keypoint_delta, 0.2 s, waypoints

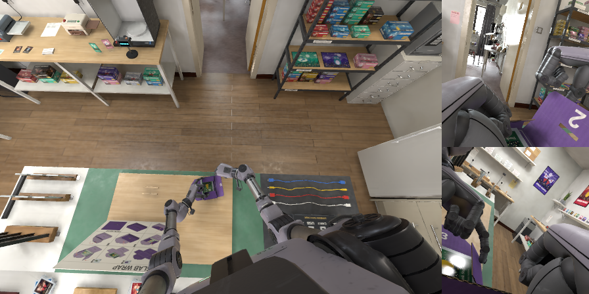R -26 948 151, -40 91 11, -88 -42 23, 8, tips 16 18 108, 22 42 64, 5 40 64, -11 38 59, -27 36 54. L -88 974 64, 78 59 22, 11 22 -97, 18, tips 16 -8 124, 22 -42 64, 5 -40 64, -17 -110 120, -27 -36 54. Base. Camera 1026, 0 94 33, 100 0 0

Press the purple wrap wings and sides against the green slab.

R500500500496498501504502499t499500500i500500500m500500500r500499501l500499500 L500500500500499505501501496t500500500i500500500m500500500r502519504l500500500 B500500500
